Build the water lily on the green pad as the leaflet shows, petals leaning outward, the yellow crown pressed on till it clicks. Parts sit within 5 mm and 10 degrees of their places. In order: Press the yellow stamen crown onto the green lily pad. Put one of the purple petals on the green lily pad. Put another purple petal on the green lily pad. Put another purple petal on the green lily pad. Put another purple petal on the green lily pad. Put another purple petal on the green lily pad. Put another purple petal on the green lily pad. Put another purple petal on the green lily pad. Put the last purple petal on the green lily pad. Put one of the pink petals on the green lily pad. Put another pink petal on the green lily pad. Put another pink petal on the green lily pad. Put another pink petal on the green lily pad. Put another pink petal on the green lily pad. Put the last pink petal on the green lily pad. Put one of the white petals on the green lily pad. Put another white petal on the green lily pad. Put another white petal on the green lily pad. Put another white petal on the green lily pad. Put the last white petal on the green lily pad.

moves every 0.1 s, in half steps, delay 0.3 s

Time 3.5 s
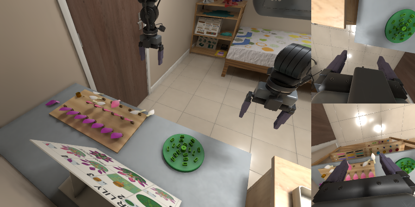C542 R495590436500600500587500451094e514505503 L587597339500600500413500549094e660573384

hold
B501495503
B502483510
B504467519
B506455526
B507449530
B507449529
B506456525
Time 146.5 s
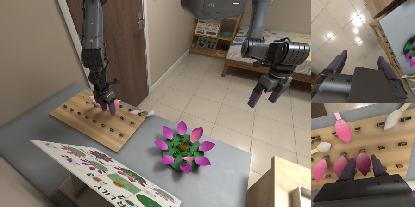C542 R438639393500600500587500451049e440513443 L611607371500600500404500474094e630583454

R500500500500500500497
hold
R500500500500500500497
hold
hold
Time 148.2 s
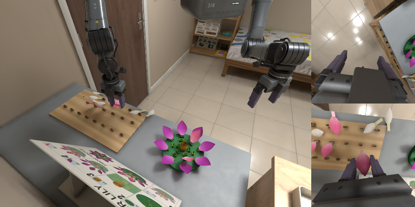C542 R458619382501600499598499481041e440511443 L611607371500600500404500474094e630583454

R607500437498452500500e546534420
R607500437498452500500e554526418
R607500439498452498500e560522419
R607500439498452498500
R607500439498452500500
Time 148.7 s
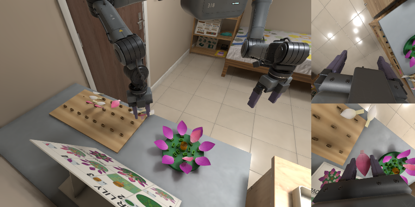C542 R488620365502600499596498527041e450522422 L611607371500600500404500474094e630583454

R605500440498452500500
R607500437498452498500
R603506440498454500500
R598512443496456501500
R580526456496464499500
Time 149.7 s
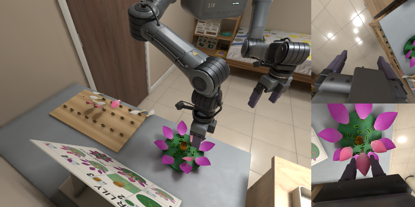C542 R541625335505600498545500589041e493532388 L611607371500600500404500474094e630583454

R500506500
hold
R500502500
hold
hold
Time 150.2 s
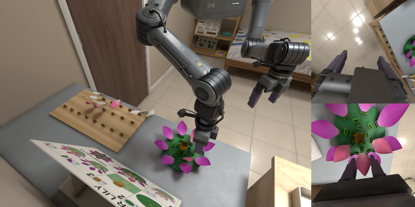C542 R543631334504600498542500591041e497535388 L611607371500600500404500474094e630583454

hold
R500504498500502502500
R498510498501502504500
R500516500
R500518502500500502500
R500518502
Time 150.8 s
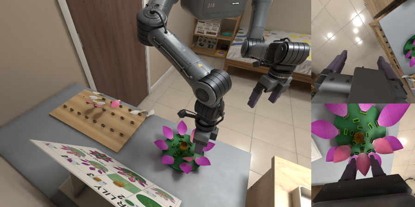C542 R543632334503600498543500590041e498535388 L611607371500600500404500474094e630583454

R500516500
R500510500
hold
hold
R500500500500500500510
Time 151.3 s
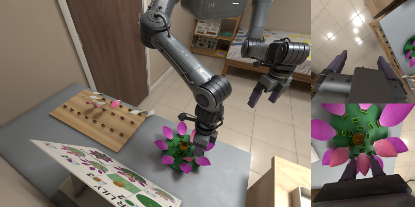C542 R543636334502600498543501590041e500537388 L611607371500600500404500474094e630583454

hold
hold
hold
hold
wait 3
R495480503500502500504
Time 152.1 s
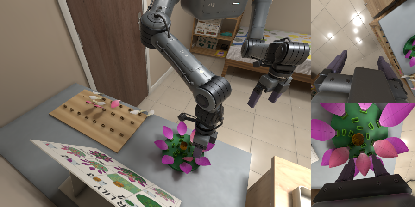C542 R543637334502600498543501590051e500537388 L611607371500600500404500474094e630583454

R482462510500506500500e464474504
R450468525500520500500
R422486544500532500500
R400494559502538500500
R393494563502542500500
R391496561502542500500
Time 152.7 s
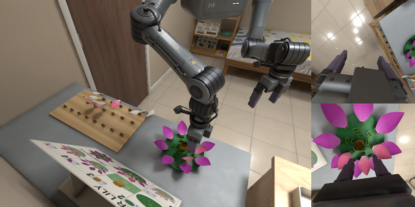C542 R536631338502600498552501585055e492534389 L611607371500600500404500474094e630583454

R391496563502542500500
R391496563502544500500
R391496563502544500500
R393494563502542500500
R391494563502542500500
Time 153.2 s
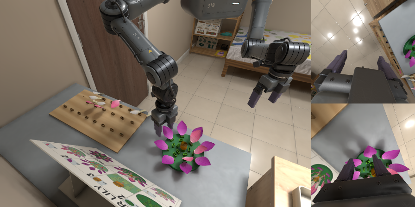C542 R506629355501600498582500558055e465531406 L611607371500600500404500474094e630583454

R389496564502544500500
R391496563502544500500
R391494563500542500500
R391494563500542500500
R391494563502542500500
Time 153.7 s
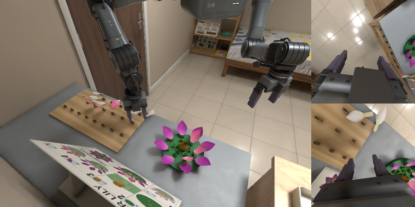C542 R476628372501600499598499519055e447522427 L611607371500600500404500474094e630583454

R391494563500542500500
R393494561500542500500e485468554
R395496562502542500500
R409496551500538500500
R422498546500530502500
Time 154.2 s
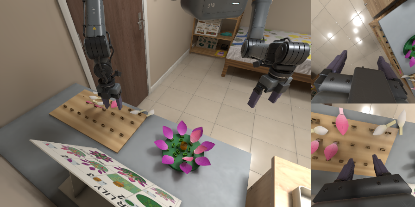C542 R445626389500600499598499479055e440510445 L611607371500600500404500474094e630583454

R447506530500520502500
R469514517500512500500
R487514507500506500500
R497510503
R500508500
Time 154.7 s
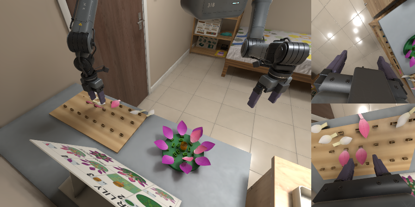C542 R425627401500600500588500452055e438505453 L611607371500600500404500474094e630583454

hold
hold
hold
R502514502
R502530502498500500497
R502534500
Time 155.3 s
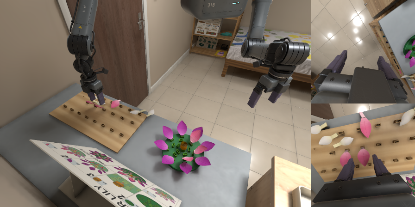C542 R424629401500600500587500451055e438506452 L611607371500600500404500474094e630583454

R500530500
R500528500
R500524500498500502497
R500514500
R500504500500500500500
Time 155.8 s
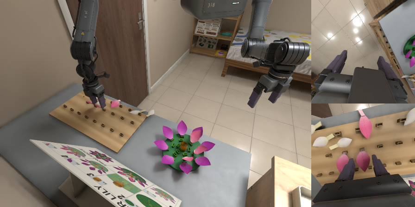C542 R424635401500600499587500451052e439509449 L611607371500600500404500474094e630583454

hold
R500500500500500500497
R500500500500500500496
R500500500500500500497
hold
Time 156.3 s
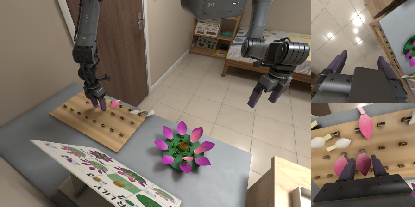C542 R424639401499600499587500451049e439510447 L611607371500600500404500474094e630583454

R500500500500500500497
hold
hold
hold
R500478500500498500500
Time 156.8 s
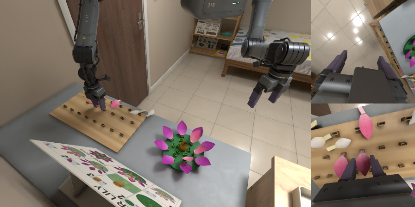C542 R424639401499600499587500451042e439510447 L611607371500600500404500474094e630583454

R504452499500496500500
R517426492500482500500
R535416484502464500500
R557436473502440500500
R576466465502422500500
R588486462502412500500
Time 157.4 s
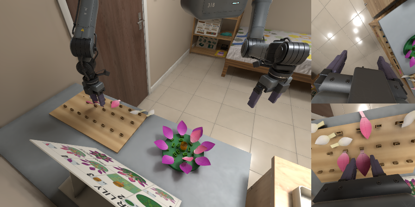C542 R426629401499600498590500457042e438505453 L611607371500600500404500474094e630583454

R588496462502412502500
R586502462504412501500
R585502461504412499500
R585500461502412498500
R586500462502412498500
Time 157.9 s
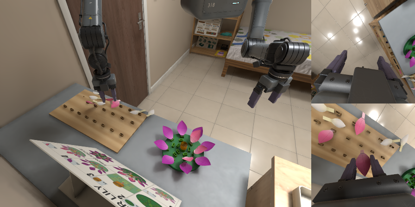C542 R446619392499600500597501526042e439504450 L611607371500600500404500474094e630583454

R584502463502412500500
R585500461502412500500
R585500461502412498500
R584500461502414498500
R584500463502412500500e534536439
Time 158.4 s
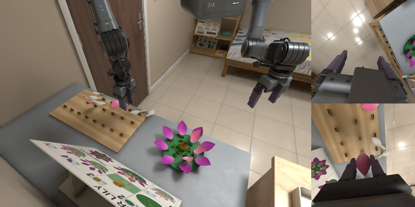C542 R469620382499600501544499590042e442514438 L611607371500600500404500474094e630583454

R586500462502412498500e541530434
R585500461502412498500
R582500461502412498500
R586500462503412497500e553514435
R586502462503414495500e560496429
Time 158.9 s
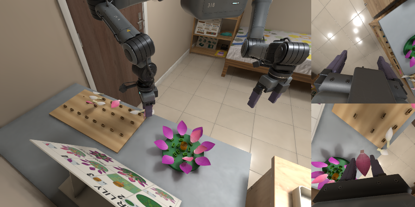C542 R493620371500600503462497593042e450524422 L611607371500600500404500474094e630583454

R584504463501414496500e561484433
R576508465499418496500e564492439
R565522471502432498500e559502452
R551538479502448498500
R530542487500468498500
